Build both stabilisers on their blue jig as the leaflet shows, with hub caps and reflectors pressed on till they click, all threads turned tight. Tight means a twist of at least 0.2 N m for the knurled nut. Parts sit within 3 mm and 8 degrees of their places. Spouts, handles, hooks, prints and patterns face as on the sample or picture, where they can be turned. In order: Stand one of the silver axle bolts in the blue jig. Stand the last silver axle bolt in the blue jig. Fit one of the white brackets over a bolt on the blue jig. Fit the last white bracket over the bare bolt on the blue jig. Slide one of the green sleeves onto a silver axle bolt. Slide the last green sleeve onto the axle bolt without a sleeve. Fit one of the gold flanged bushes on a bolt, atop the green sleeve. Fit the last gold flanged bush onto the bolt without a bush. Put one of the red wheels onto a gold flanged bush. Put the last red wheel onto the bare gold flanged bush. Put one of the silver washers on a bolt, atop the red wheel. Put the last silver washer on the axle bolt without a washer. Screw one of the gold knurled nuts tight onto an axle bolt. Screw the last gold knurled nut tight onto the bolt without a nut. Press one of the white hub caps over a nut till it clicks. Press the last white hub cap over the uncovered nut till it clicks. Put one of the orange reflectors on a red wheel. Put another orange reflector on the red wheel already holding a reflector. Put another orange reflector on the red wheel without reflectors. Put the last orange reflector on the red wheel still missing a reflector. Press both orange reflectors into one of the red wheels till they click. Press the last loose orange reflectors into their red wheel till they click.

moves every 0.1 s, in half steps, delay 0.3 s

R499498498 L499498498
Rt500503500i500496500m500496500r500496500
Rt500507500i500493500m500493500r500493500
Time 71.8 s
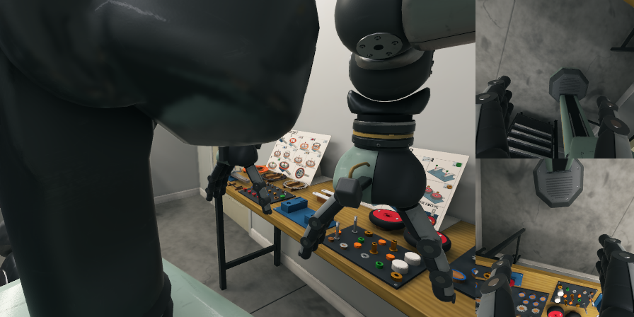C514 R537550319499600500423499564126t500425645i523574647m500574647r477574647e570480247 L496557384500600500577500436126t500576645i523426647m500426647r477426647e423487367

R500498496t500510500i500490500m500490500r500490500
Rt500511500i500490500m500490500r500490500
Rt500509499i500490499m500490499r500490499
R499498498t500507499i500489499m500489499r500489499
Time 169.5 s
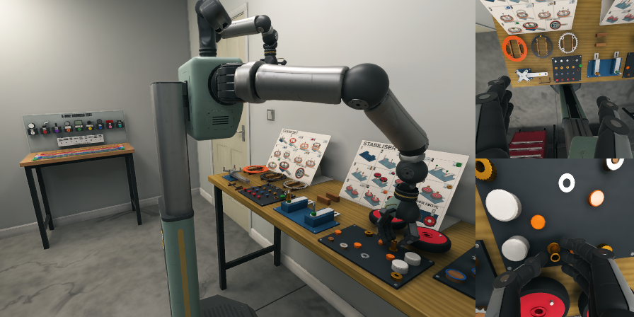C514 R618615425495600506451493587017t500481644i523516646m500516647r477516646e567496395 L539491586499600500535500406126t500576645i523426647m500426647r477426647e467420607

Rt500501500i500501500m500499499r500501500
Rt500504498i500499499m500497498r500499499
Rt500508496i500497499m500494498r500497499
R498496502
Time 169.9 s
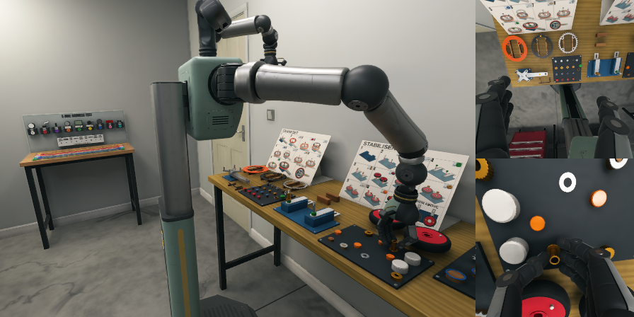C514 R618616425496600506451493587012t500484645i523512646m500514647r477513646e567497396 L539490586499600500535500406126t500576645i523426647m500426647r477426647e467420607

R498492502t500508497i500496499m500493498r500496499
R496478503m500491497
R491464505
R467458527m500490497
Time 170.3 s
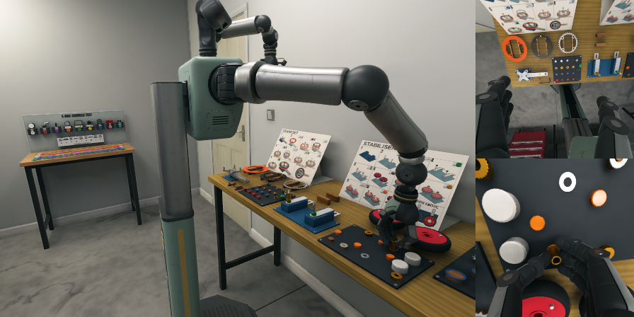C514 R618616425496600506451493587011t500486643i523511645m500514647r477511645e567497396 L539491586499600500535500406126t500576645i523426647m500426647r477426647e467420607

R443462551
R426462565i500499500m500489496
R423462570t500506498
R423462570e497486496
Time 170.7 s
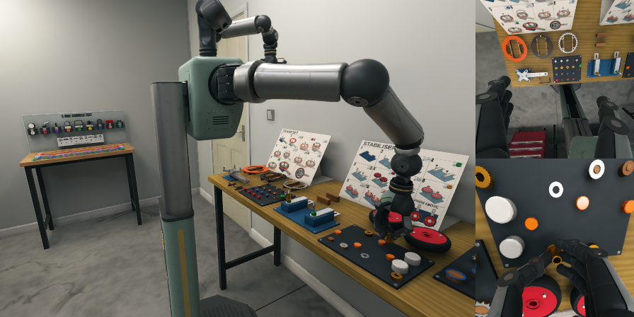C514 R614609429496600506451493587010t500487643i523509645m500515647r477509645e565494393 L539490586499600500535501406126t500576645i523426647m500426647r477426647e467420607

R423464568e504488501
R423464570e509490507
R421464570e512492514
R425462567e517488520
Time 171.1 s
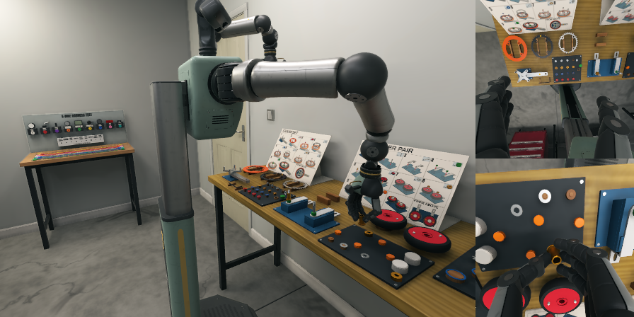C514 R600602442496600506451493587010t500487643i523508645m500514647r477509645e562491389 L539490586499600500535500406126t500576645i523426647m500426647r477426647e467420607

R425466567
R426466565
R434470560
R452484543
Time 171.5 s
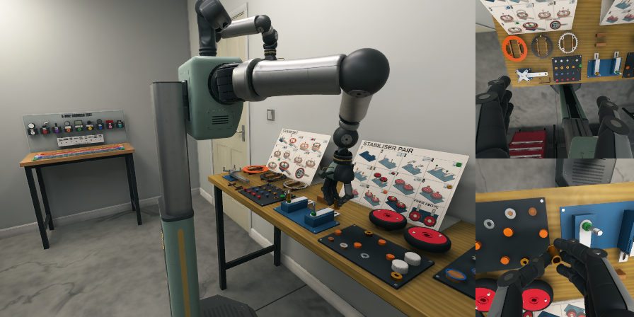C514 R581593460496600506451493587010t500487644i523508645m500514647r477509645e564489391 L539490586499600500535500406126t500576645i523426647m500426647r477426647e467420607

R469498525
R483502510
R492502503
hold
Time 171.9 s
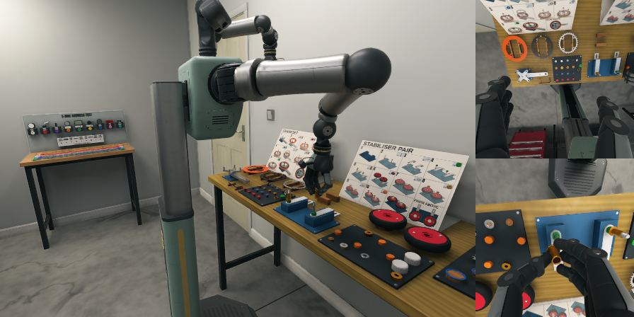C514 R569589471496600506451493587010t500487644i523508645m500514647r477509645e569488399 L539491586499600500535500406126t500576645i523426647m500426647r477426647e467420607

hold
hold
R500512500509500507500
R500526500518500512500
R500534498
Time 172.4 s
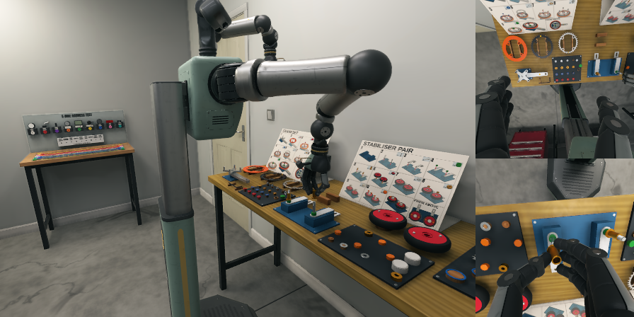C514 R568589472496600506451493587010t500487644i523508645m500514647r477509645e570488400 L539490586499600500535500406126t500576645i523426647m500426647r477426647e467420607

R500538498504500501500e500516500
R498540500e508512513
R498536502
R498528502m500488496r500499500
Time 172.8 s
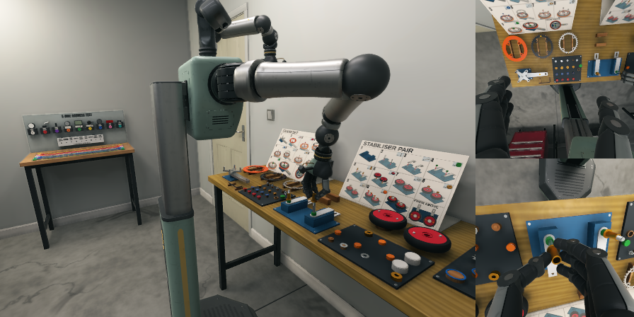C514 R568594472491599514452483586010t500487644i523508645m500514647r477509645e567492396 L539490586499600500535500406126t500576645i523426647m500426647r477426647e467420607

R496520501
R496510499
hold
R498498500
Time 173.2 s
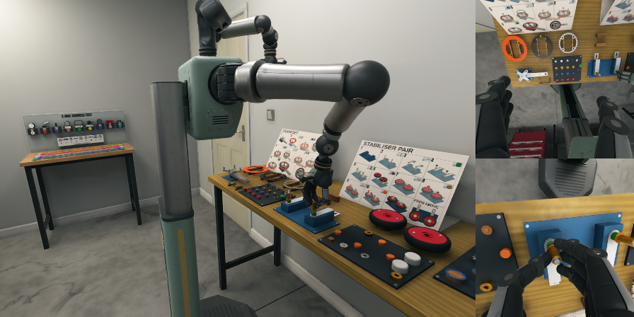C514 R569602472491599514452483586010t500487644i523508645m500514647r477508645e569495398 L539491586499600500535500406126t500576645i523426647m500426647r477426647e467420607

hold
Rt500505499m500491497
Rt500502500m500497499
R498496500t500499500m500501500
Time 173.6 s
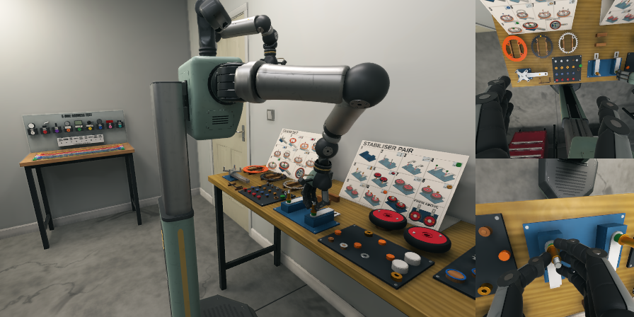C514 R568604472491599514452483586010t500487644i523508645m500514647r477508645e569495398 L539490586499600500535500406126t500576645i523426647m500426647r477426647e467420607

Ri500501500r500501500
Rt500499499i500502500m500501500r500502500
Rt500499499
Rt500497499i500504500m500503499r500504500
Rt500493500i500510501m500507499r500509501
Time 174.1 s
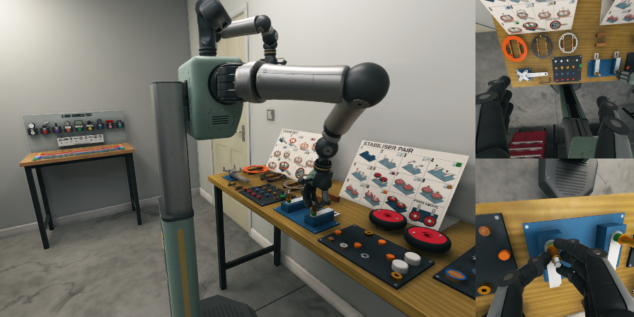C514 R568604472491599514452483586013t500485644i523508645m500516648r477508645e569495398 L539491586499600500535500406126t500576645i523426647m500426647r477426647e467420607

Rt500489501i500514501m500509499r500513501
Rt500487502i500516502m500511500r500516502
Rt500486501i500515501m500511500r500515501
Rt500486501i500514501m500511500r500514501
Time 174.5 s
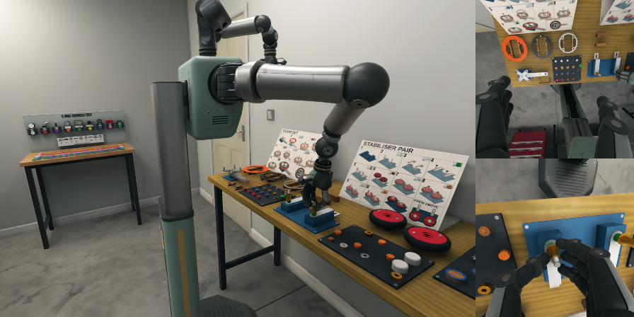C514 R568604472491599514452483586018t500483643i523512645m500518647r477512645e569495398 L539491586499600500535500406126t500576645i523426647m500426647r477426647e467420607

Rt500486500i500513500m500512500r500513500
Rt500486500i500513500m500512500r500513500
Rt500486500i500512500m500512500r500513500
Rt500487500i500512500m500512500r500513500
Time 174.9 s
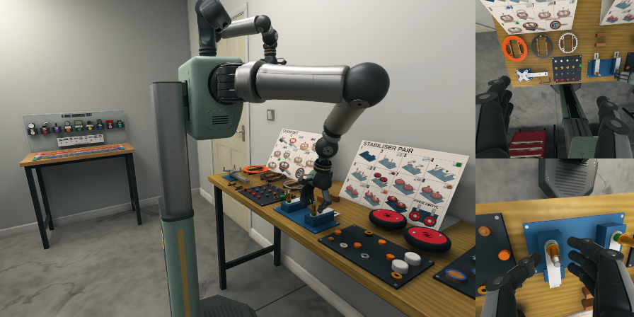C514 R568604472491599514452483586044t500469645i523530647m500530647r477529647e569495398 L539491586499600500535500406126t500576645i523426647m500426647r477426647e467420607

Rt500487500i500512500m500512500r500512500
Rt500487500i500512500m500512500r500512500
Rt500487500i500512500m500512500r500512500
Rt500487500i500512500m500512500r500512500
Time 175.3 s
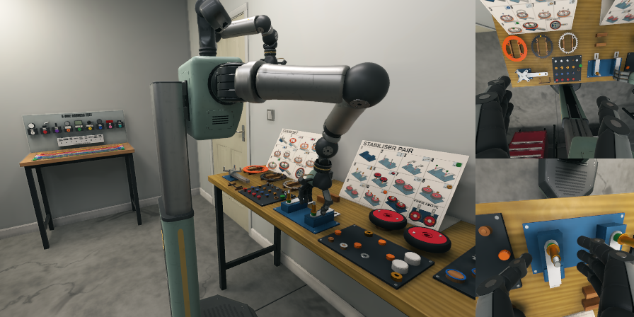C514 R568604472491599514452483586073t500454645i523544647m500544647r477544647e569495398 L539491586499600500535500406126t500576645i523426647m500426647r477426647e467420607

Rt500488500i500512500m500512500r500512500
Rt500487500i500512500m500512500r500512500
Ri500512499m500511499r500512499
Rt500493500
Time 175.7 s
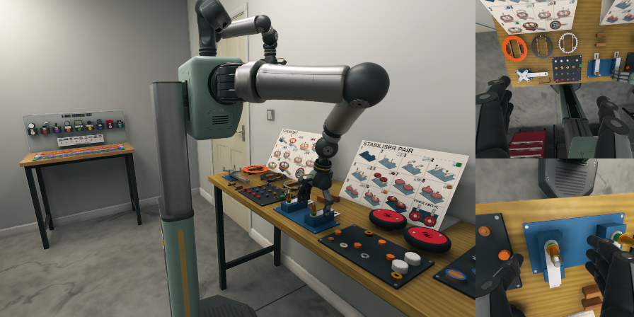C514 R568604472491599514452483586101t500440646i523558647m500559647r477558647e569495398 L539491586499600500535500406126t500576645i523426647m500426647r477426647e467420607

Rt500495500i500504500m500504500r500504500
Rt500497499m500502500
R498494500
R498478500
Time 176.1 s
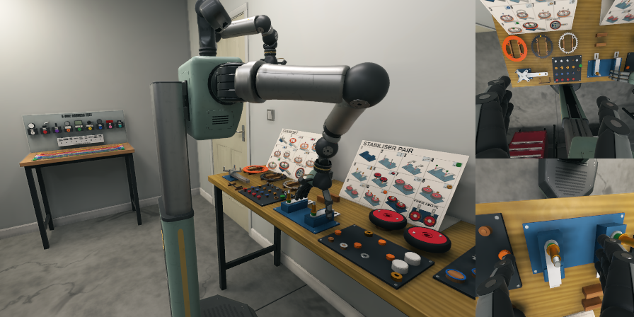C514 R568604472491599514452483586126t500427646i523573646m500572647r477573646e569495398 L539491586499600500535500406126t500576645i523426647m500426647r477426647e467420607

R498462500498500498500
R500450498
R506450499
R520470497498498498500
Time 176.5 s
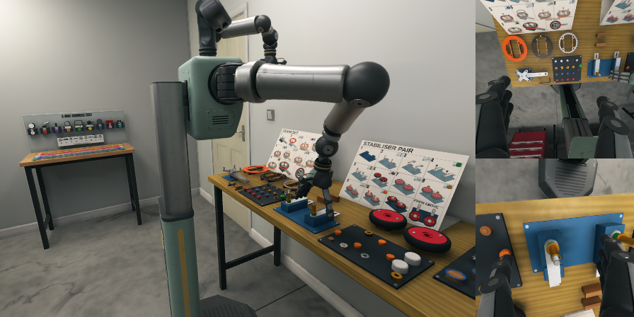C514 R568602472491599514452483586126t500425645i523574647m500574647r477574647e568495397 L539491586499600500535500406126t500576645i523426647m500426647r477426647e467420607

R530494498
R536504499498498498500
R536504497498498498500
R534504495498498498500
